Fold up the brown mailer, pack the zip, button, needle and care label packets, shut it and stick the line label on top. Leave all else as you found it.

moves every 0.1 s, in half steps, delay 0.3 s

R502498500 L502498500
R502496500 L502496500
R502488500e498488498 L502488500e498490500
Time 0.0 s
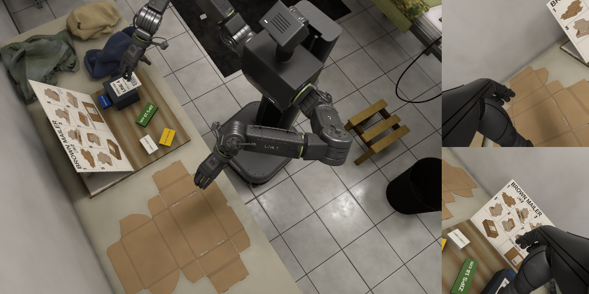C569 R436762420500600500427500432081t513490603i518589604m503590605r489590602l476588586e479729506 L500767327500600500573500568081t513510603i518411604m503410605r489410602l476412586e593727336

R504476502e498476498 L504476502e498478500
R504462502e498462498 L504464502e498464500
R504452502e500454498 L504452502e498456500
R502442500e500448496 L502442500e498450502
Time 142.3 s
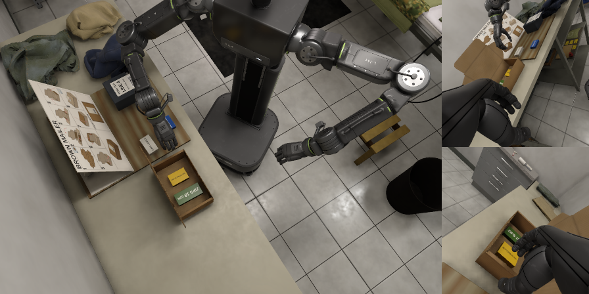C569 R463801369500600501552501415041t513515605i517569605m504569605r490571602l477568592e427763459 L572786349500600500600500500031t513482604i518439606m503439605r490439602l477437592e652712385

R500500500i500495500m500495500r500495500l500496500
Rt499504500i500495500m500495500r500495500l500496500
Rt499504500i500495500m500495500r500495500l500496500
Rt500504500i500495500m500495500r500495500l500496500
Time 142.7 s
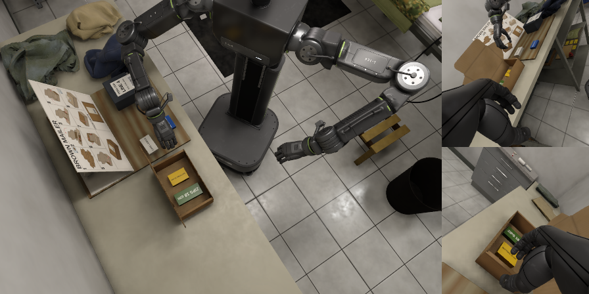C569 R463801369500600500552500415032t513518605i517562605m504563605r490564602l477563592e427763458 L572786349500600500600500500031t513482604i518439606m503439605r490439602l477437592e652713385

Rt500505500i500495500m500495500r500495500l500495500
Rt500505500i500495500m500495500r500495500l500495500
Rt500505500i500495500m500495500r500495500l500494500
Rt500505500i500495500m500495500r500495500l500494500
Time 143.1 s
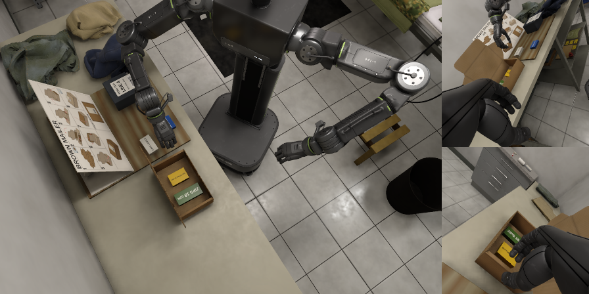C569 R463801369500600500552500415021t513523605i517557605m504557605r490558602l477558592e427763458 L572786350500600500600500500031t513482604i518439606m503439605r490439602l477437592e651713385

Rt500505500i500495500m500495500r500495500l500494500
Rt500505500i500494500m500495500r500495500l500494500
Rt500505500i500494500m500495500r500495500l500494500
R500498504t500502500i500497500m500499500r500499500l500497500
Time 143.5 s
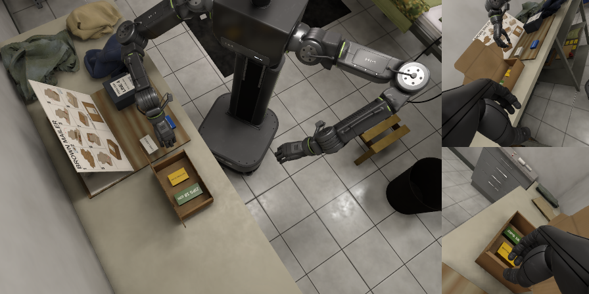C569 R463801369500600500552500415010t513528605i517551606m504551605r490552602l476551592e427763458 L572786349500600500600500500031t513482604i518439606m503439605r490439602l477437592e652713385

R495502522t500492500i500508500m500508500r500506500l501509500
R489506545500498500500i500510500m500508500r500504500l500508500
R481512569t500495500i500505500m500504500
R479516583500496500500i500501500m500499500l500501499
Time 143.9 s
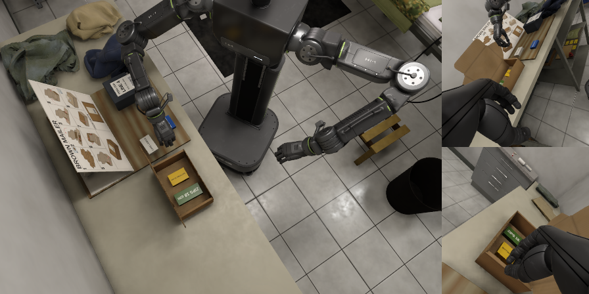C569 R463801370500600500552500415004t513531605i517547606m504549605r490550602l476548592e427763459 L572786349500600500600500500031t513482604i518439606m503439605r490439602l477437592e651713385

R480522585t500497500i500503500m500503500r500504500l501505500
R483528581t500491500i500509500m500509500r500509500l500509500
R485536575500498500500t500485500i500515500m500514500r500512500l501512500
R487542571t500482500i500517500m500518500r500515500l499518499
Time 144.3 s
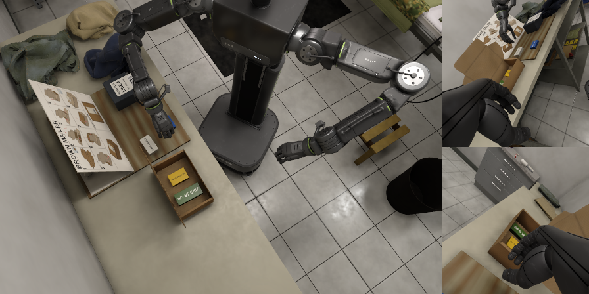C569 R459804385500600500554500416017t513524605i517555606m504554605r490555602l477556592e424759473 L572786350500600500600500500031t513482604i518439606m503439605r490439602l477437592e651713385

R492546566500498500500t500481500i500518500m500517500r500518500l500518498
R494546558t500481499i500518499m500519499r500520500l500518496
R495534540500498500500t500484499i500513500m500516500r500518500l500513495
R499518522
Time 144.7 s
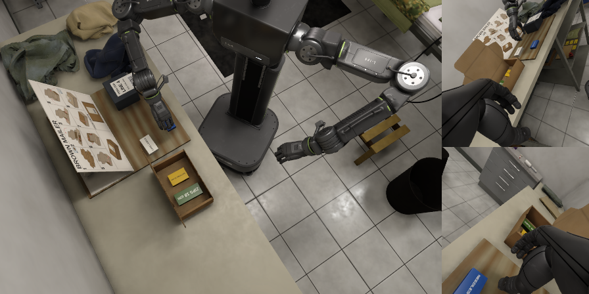C569 R457811396500600500554500416052t513507605i518572606m504572606r490570602l476574592e423755485 L572786350500600500600500500031t513482604i518439606m503439605r490439602l477437592e651713385

Ri500505499m500505500
hold
hold
R500520502
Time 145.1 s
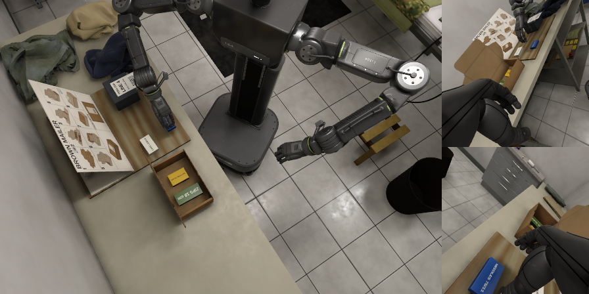C569 R457816401500600499555500416081t513492604i518586605m504587606r490588603l476586587e423753488 L572786350500600500600500500031t513482604i518439606m503439605r490439602l477437592e651713385

R500542502
R498558502
R498560502t500502501m500498500r500499500l500499501
R500556502500500500500t500504501i500502499m500499500
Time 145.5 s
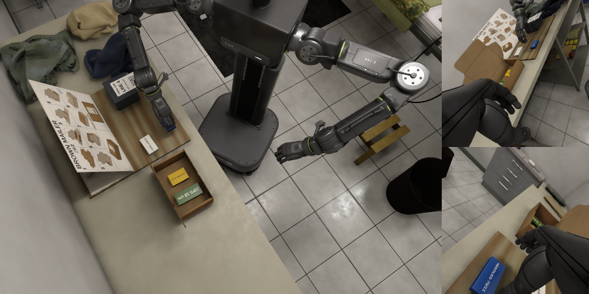C569 R457819401500600500555500417081t513491604i518588604m504588605r490588603l476587586e423755488 L572786350500600500600500500031t513482604i518439606m503439605r490439602l477437592e651713385

R500550502t500510502i500499500m500499500r500497500l500498501
R502542502t500502501i500498501m500498500
R500534502i500498501
R500522502i500497501m500498500l500501500
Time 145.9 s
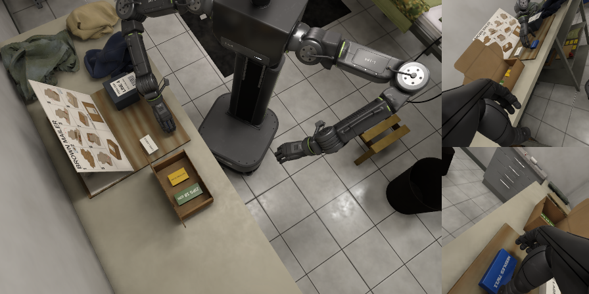C569 R456829401500600500555500417081t512494605i518589604m504587605r490587603l476585587e426760486 L572786350500600500600500500031t513482604i518439606m503439605r490439602l477437592e651713385

R500510502t500499500i500496501m499500500l501500500
Rt500506501i500495501m500499500
Rt500502500i500500499m500497500r500497500l500498501
Rt500502500i500502499m500495500r500496500l500496502
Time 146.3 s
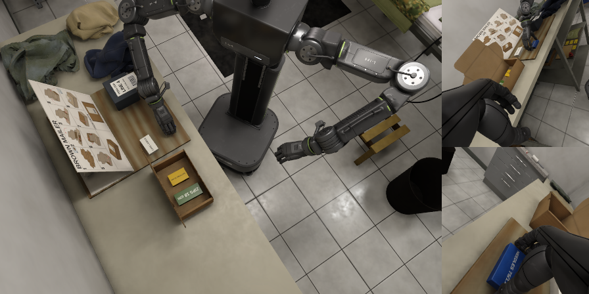C569 R456834401500600500555500417076t513495605i517583606m503585605r490585603l476585587e427762486 L572786350500600500600500500031t513482604i518439606m503439605r490439602l477437592e651713385

Rt500496499i500508498m500495500l500496502
Rm500495500r500496500l500495502
Rm500495500r500496500l500496502
Rm500495500r500496500l500496501
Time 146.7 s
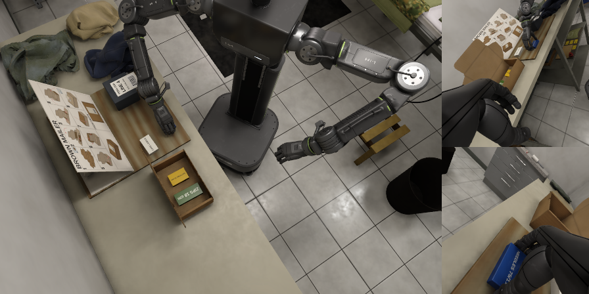C569 R456834401500600500555500417070t513497605i517580607m503581605r490582602l477581590e427762486 L572786350500600500600500500031t513482604i518439606m503439605r490439602l477437592e651713385

Rm500495500r500496500l500494501
Rm500495500r500496500l500495501
Rm500495500r500496500l500497500
Rm500495500r500496500l499500499
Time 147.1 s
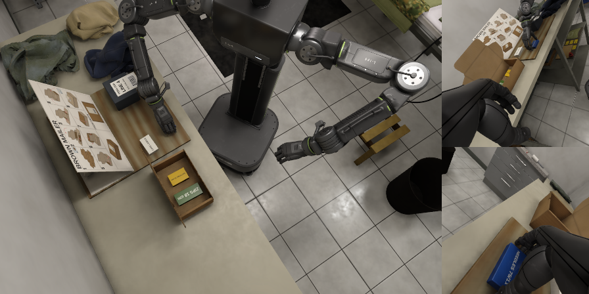C569 R456834401500600500555500417074t512494605i517587605m503575605r490577602l477574592e427762486 L572786350500600500600500500031t513482604i518439606m503439605r490439602l477437592e651713385

Rm500495500r500496500l499502498
Rt500504501i500499501m500500499r500501500l499508498
Rt500510502i500496501m500500499
Rt500515502i500494501m500499499
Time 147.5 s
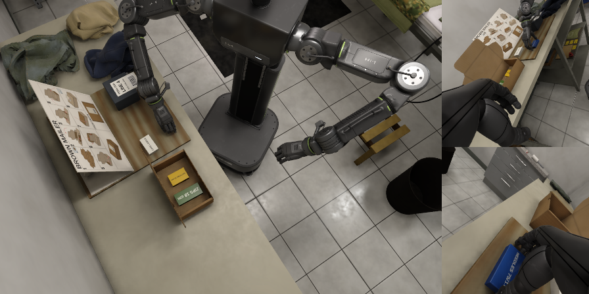C569 R456834401500600500555500417072t513493604i517587605m503570606r490572602l477569593e427762486 L572786350500600500600500500031t513482604i518439606m503439605r490439602l477437592e651713385

Rt500512502m500496500
Rt500508501i500497501m500493500
Rm500491499r500499500l500499500
Rt499506500
